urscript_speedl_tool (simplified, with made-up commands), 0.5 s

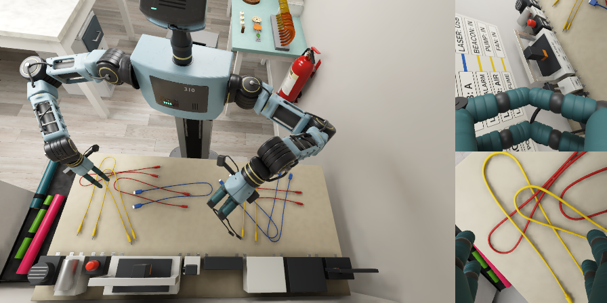R -462 884 315, 0 100 0, 84 0 -54, 112, tips 19 -66 131, 19 66 131, -19 66 131, -19 -66 131. L 32 556 115, -61 67 -43, 35 71 61, 0, tips 19 3 110, 19 -6 111, -19 -5 109, -19 5 109. Base. Camera 984, 11 88 46, 99 -13 0

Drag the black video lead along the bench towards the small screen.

right: speedl(in_tool([0.000, 0.000, 0.000, 0.00, 0.00, 0.00]), a=5)
right: rq_move(0)
right: set_thumb([0.000, 0.000, 0.000])
right: set_index([0.000, 0.000, 0.000])
right: set_middle([0.000, 0.000, 0.000])
right: set_ring([0.000, 0.000, 0.000])
left: speedl(in_tool([0.000, 0.000, -0.001, 0.00, 0.00, 0.00]), a=5)
left: rq_move(255)
left: set_thumb([0.000, 0.000, 0.000])
left: set_index([0.000, 0.000, 0.000])
left: set_middle([0.000, 0.000, 0.000])
left: set_ring([0.000, 0.000, 0.000])
set_base([0.017, 0.043, 0.129])
